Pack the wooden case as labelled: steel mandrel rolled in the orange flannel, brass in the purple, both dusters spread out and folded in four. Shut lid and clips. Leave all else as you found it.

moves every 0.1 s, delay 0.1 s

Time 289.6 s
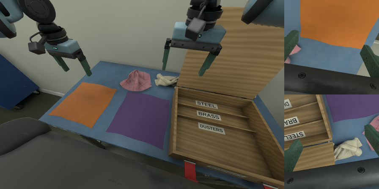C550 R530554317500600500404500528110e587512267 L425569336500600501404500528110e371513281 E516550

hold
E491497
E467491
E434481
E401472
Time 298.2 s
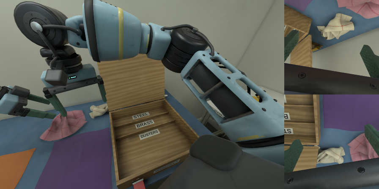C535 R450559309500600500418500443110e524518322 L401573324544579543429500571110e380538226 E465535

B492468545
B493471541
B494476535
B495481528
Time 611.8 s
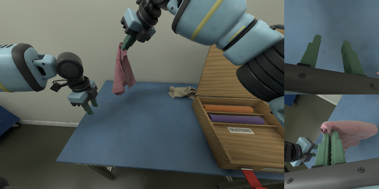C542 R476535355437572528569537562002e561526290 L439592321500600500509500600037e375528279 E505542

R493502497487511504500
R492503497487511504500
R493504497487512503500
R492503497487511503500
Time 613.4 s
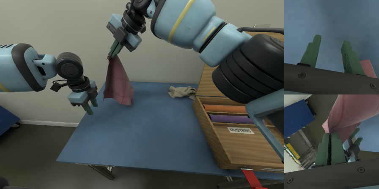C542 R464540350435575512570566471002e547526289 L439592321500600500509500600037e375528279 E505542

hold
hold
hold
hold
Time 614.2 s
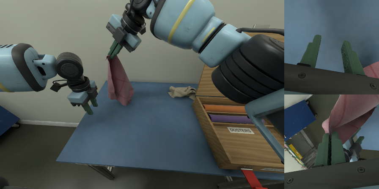C542 R463540350435575512570565471002e547526290 L439592321500600500509500600037e375528279 E505542

hold
hold
hold
hold
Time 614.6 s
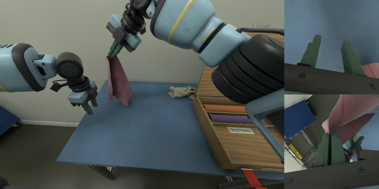C542 R463540350435575512570565471002e547526290 L439592321500600500509500600037e375528279 E505542

hold
hold
hold
hold
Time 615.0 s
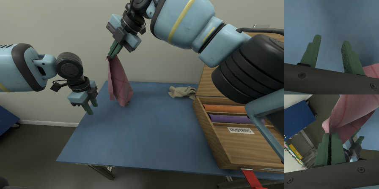C542 R464540350435575512570565471002e547526290 L439592321500600500509500600037e375528279 E505542

hold
hold
hold
hold
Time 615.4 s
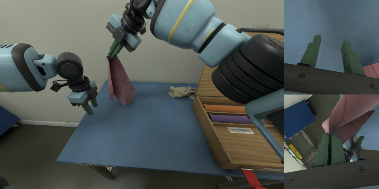C542 R463540350435575512570565471002e547526290 L439592321500600500509500600037e375528279 E505542

hold
hold
hold
hold
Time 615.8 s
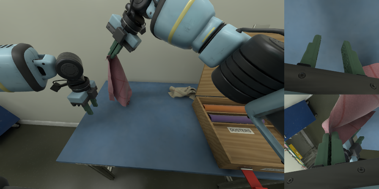C542 R463540350435575512570565471002e547526290 L439592321500600500509500600037e375528279 E505542

hold
hold
hold
hold
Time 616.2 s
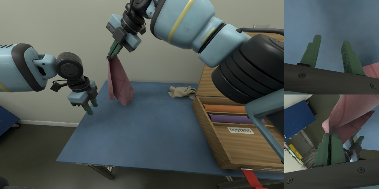C542 R463540350435575512570565471002e547526290 L439592321500600500509500600037e375528279 E505542

hold
hold
hold
hold
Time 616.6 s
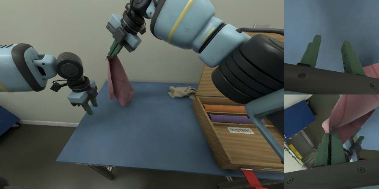C542 R463540350435575512570565471002e547526290 L439592321500600500509500600037e375528279 E505542

hold
hold
hold
hold
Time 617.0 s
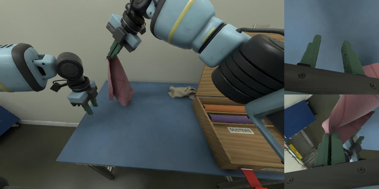C542 R463540350435575512570565471002e547526290 L439592321500600500509500600037e375528279 E505542

hold
hold
hold
hold
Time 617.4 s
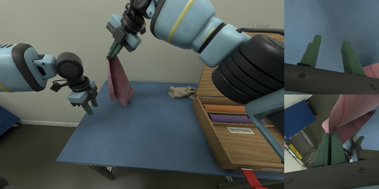C542 R463540350435575512570565471002e547526290 L439592321500600500509500600037e375528279 E505542

hold
hold
hold
hold
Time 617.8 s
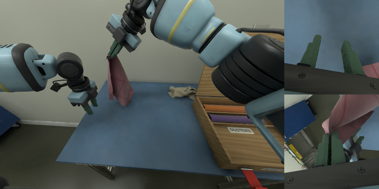C542 R463540350435575512570565471002e547526290 L439592321500600500509500600037e375528279 E505542

hold
hold
hold
hold
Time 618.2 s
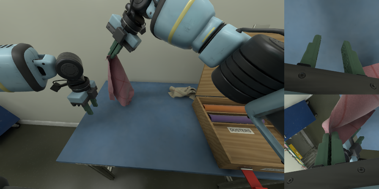C542 R463540350435575512570565471002e547526290 L439592321500600500509500600037e375528279 E505542

hold
hold
hold
hold
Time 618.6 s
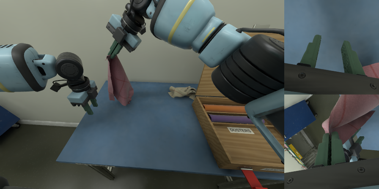C542 R463540350435575512570565471002e547526290 L439592321500600500509500600037e375528279 E505542

hold
hold
hold
hold
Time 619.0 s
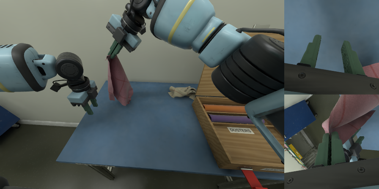C542 R463540350435575512570565471002e547526290 L439592321500600500509500600037e375528279 E505542

hold
hold
hold
hold
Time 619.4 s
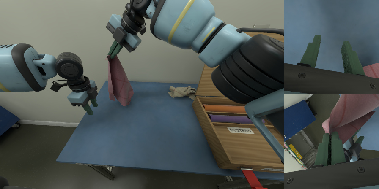C542 R463540350435575512570565471002e547526290 L439592321500600500509500600037e375528279 E505542

hold
hold
R501505499498501500500
R501510497496502499500
R503516496494502497500
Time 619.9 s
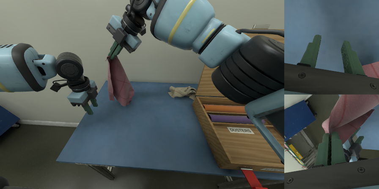C542 R464542349435575511569565469002e548527290 L439592321500600500509500600037e375528279 E505542

R506521494493502496500
R509526493493502495500
R514528493495502494500
R520530492497501493500
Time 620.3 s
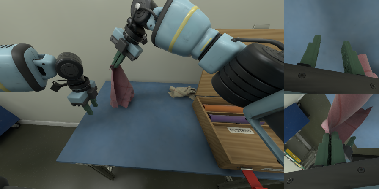C542 R467551347440580506572557461002e550530291 L439592321500600500509500600037e375528279 E505542

R527531492498501493500e528506503
R531531492499500493500
R533530492499500492500
R532530491499500492500
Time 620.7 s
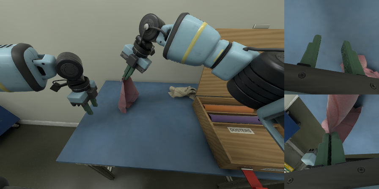C542 R478565343449586504577548459002e561533292 L439592321500600500509500600037e375528279 E505542

R531529491499500492500
R530530492499500492500
R530530492499500492500
R530529491499500493500
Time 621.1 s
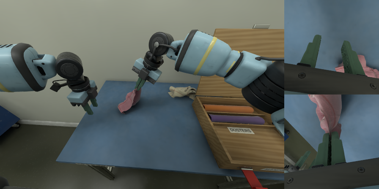C542 R492578339459591504582538458002e573537291 L439592321500600500509500600037e375528279 E505542

R530528491499500493500
R530528492499500492500
R530527492499499492500
R530526492499499492500
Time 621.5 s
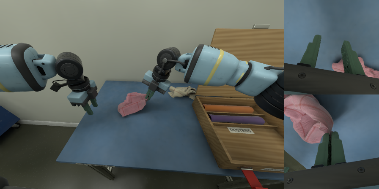C542 R505590335469595503586529458002e582540289 L439592321500600500509500600037e375528279 E505542

R530525492499500492500
R530524491499500493500
R530523491500500493500
R529522492500500492500
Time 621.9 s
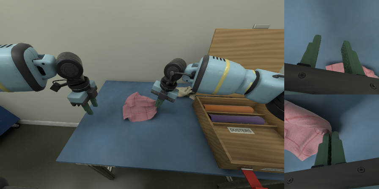C542 R519602331481598502589518458002e592544286 L439592321500600500509500600037e375528279 E505542

R528520492499500492500
R526517492499500493500
R525514493499500493500
R524512493499500494500
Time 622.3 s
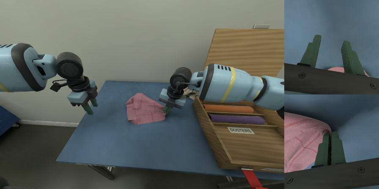C542 R529609328491600501590509458002e596545284 L439592321500600500509500600037e375528279 E505542

R523510494499500495500
R520508494500500496500e510497494
R517506495500500496500
R513504497500500497500
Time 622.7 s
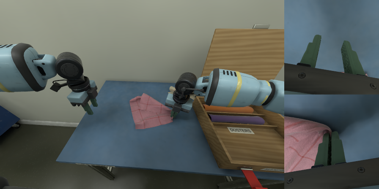C542 R539614326498600500591502458002e600545281 L439592321500600500509500600037e375529279 E505542

R509503498499500498500
R505501499
R502500499500500499500
R500500500
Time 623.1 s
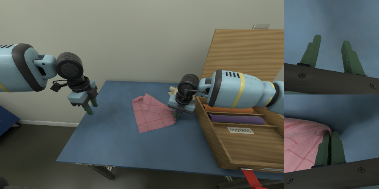C542 R542615325500600500591500458002e602545280 L439592321500600500509500600037e375529279 E505542

hold
L501500501
L508500504
L518501507500501500500
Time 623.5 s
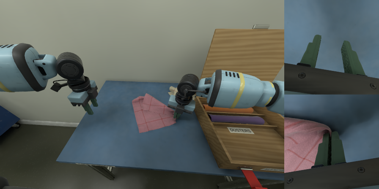C542 R542615325501600500591499458002e602545280 L439592321500600500509500600037e375529279 E505542

L528502512500502500500
L536502515500503500500
L542503518501503500500
L545505519501503500500e541500525
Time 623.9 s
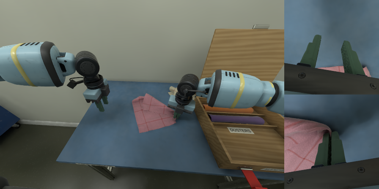C542 R542615325501600500591499458002e602545280 L455593328500600500512500599037e389528289 E505542

L545506519500503500500e542500522
L544507518500503499500e542501519
L543508517500503499500
L543510517500503500500
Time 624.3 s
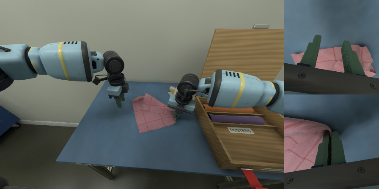C542 R542614325501600500591499458002e602545280 L472595335500600500516500599037e403528296 E505542

L544511518501503500500
L545513518501503500500
L541515516501503500500e546513507
L535516514501503499500e540512504
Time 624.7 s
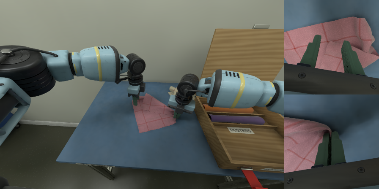C542 R542614325501600500591499458002e602545280 L491601342500600499521501598037e424534302 E505542

L526515510501503499500
L517516505500502500500
L509514503
L505512502
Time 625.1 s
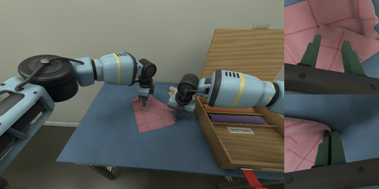C542 R542615325501600500591499458002e602545280 L501608346500600499524501597037e438539304 E505542

L502509501
L501508500
hold
L500501500
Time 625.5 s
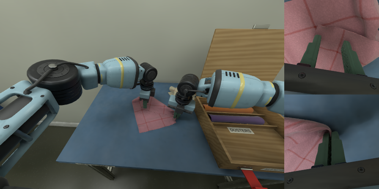C542 R542615325501600500591500458002e602545280 L502612346500600499524500597037e440542304 E505542

hold
hold
L501504500500501500500
L502509500
L502510500
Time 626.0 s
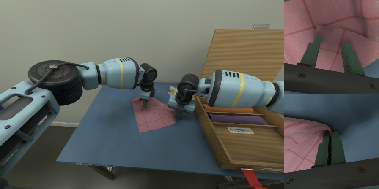C542 R542615325501600500591500458002e602545280 L502613346500600500525500597037e440543304 E505542

L500507500
L500505500
L500503500
hold
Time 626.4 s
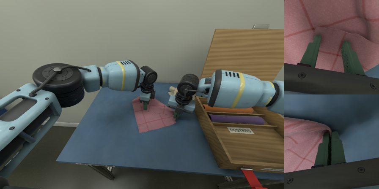C542 R542615325501600500591500458002e602545281 L502615347500600500525500597037e441545304 E505542

L500503500
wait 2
L500503500500500500490
L500503499500500500490
L500503499500500500490
L500503500500500500490
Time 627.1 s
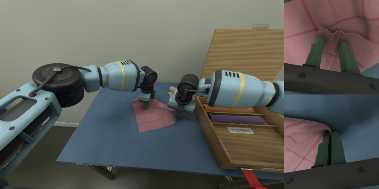C542 R542615325501600500591500458002e602545281 L503615346500600500525500597024e440545304 E505542

hold
hold
L500503500500500500491
L500503500500500500491
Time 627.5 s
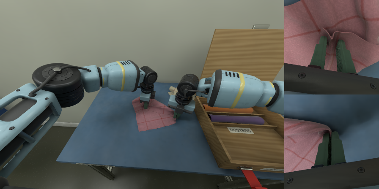C542 R542615325501600500591500458002e602545281 L503615346500600500525500597011e440545304 E505542

L499503501500500500495
L499503501500500500495
hold
hold
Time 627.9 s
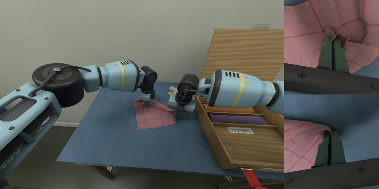C542 R542615325500600500591500458002e602545281 L503615346500600500525500597003e440545304 E505542

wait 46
L500502500
L500501500
L500499500
L500497501
L500494501
L500491501
L500487502
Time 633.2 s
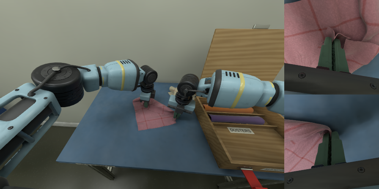C542 R542615325501600500591500458002e602545280 L503614346500600500525500597003e440544304 E505542

L500485504e502491499
L500485504e503490499
L500487504
L500493502
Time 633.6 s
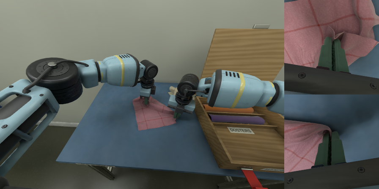C542 R542614325501600500591499458002e602545280 L503608348500600500525500597003e441541303 E505542

L500498501
hold
hold
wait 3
R500497501500498500500 L499497500500499500500
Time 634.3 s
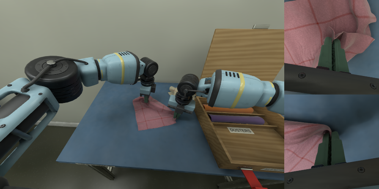C542 R542615325500600500591500458002e602545280 L503606348500600500525500597003e441540303 E505542

R499494502501494500500 L497494501501499500500
R499490503502490499500 L495490501
R499487504502487499500 L494487501502499500500
R498485506502485499500 L494485502503499500500
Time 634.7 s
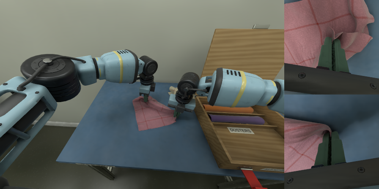C542 R542612326501600502594500466002e602544280 L501603349500600501524499597003e440538303 E505542

R497484507502484499500 L493484503503499499500
R497483507502483499500 L493484502502498499500
R498483506503483499500 L492484502502498500500
R498483507503483499500 L493485502503499500500e491487497
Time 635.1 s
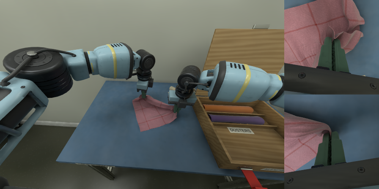C542 R541605328501600505599499489002e601541281 L499597349501600505522495597003e435534303 E505542

R498484507503483498500 L493485503503499500500
R497484507503483497500 L493486503504498500500
R497484508503483497500 L493486503504498499500
R497484508503483497500e495490502 L493486502504499499500
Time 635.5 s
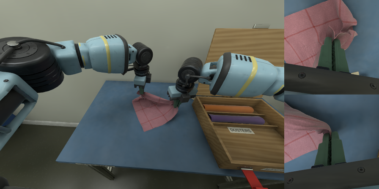C542 R540598331502599511599496515002e600537281 L495590350501599510520490597003e431529302 E505542

R497485507504483496500e496489500 L494486502504499499500
R498485507504484496500e496489500 L494487503505499500500
R498486507503484496500 L493489503505498500500
R497484509503483497500 L493487503504498499500
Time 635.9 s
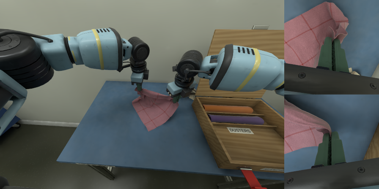C542 R539592335504598517591489539002e598534281 L493585352502599517518483597003e427525301 E505542

R497484509504483497500 L493487503504499499500
R497484509504484496500 L494487504504499499500
R497484509504483496500 L494487503504499500500
R497484510504483496500 L493486504505498500500
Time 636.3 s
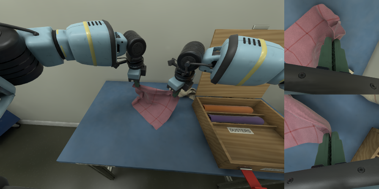C542 R537584339505597524576481562002e596530281 L489579353503597524515476596003e422522299 E505542

R497483510504484496500 L494486504505498499500
R497482511504484496500 L494486504505499499500
R497482512504484495500 L493484505505499499500e492490494
R497480513505485494500 L493482506506499499500e492488493
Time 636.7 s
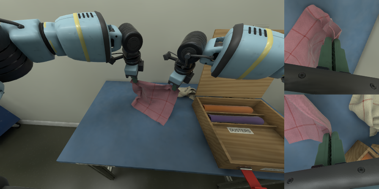C542 R536578343504595530560474576002e595528281 L487573355503595530513470594003e420519298 E505542

R497477515506485493500 L493481507507498499500
R497476517507485493500 L493479509508498499500
R498477518507486493500 L493480511507499499500
R498477519507486493500 L494480512507499499500
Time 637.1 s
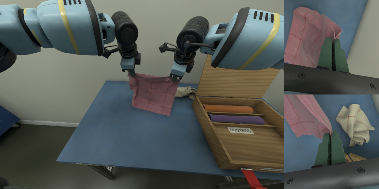C542 R535568349505592539538462584002e592524281 L484565358504592540510460591003e417514295 E505542

R498478521507486492500 L494481513507498499500
R499481522507486492500 L495483514508498499500
R500484522507487493500 L496485516508499499500
R502488522506492496500 L498489518507499499500
